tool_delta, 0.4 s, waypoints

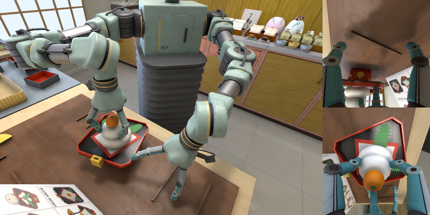R -134 381 364, 0 100 -1, 92 0 38, 69, tips 0 -44 146, 30 24 146, -42 14 146. L 30 455 263, -37 93 4, 38 19 -91, 142, tips 0 82 147, 71 -41 147, -84 -49 139. Base. Camera 515, 3 63 78, 100 -5 0

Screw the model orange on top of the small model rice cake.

R503522499499501517485t500539486i462474477m547478476 L504498499500500500500t500500500m512507507 B500500500
